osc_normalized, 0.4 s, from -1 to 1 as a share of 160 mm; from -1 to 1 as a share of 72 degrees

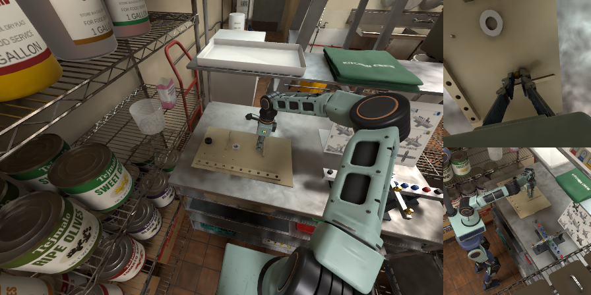R 613 99 34, 6 1 -100, 100 0 6, 17. Base. Camera -4 154 677, 65 16 -75, 24 -97 0

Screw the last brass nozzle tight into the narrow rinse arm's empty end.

[0.000, -0.013, 0.036, 0.000, 0.000, 0.000, 1.00, 0.000, 0.000, 0.000]
